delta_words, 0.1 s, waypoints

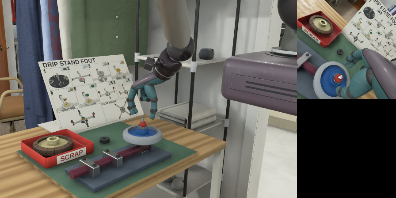R -9 287 891, 0 100 0, -78 0 62, 56, tips 15 11 125, 24 82 125, 6 82 125, -10 40 66, -21 39 59. Camera 447, 1 26 96, 100 -3 0

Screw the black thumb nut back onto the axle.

R left 25 up 19 away 19 ccw 5 open 1t500500500i500500500m500501500r500501500l501500500
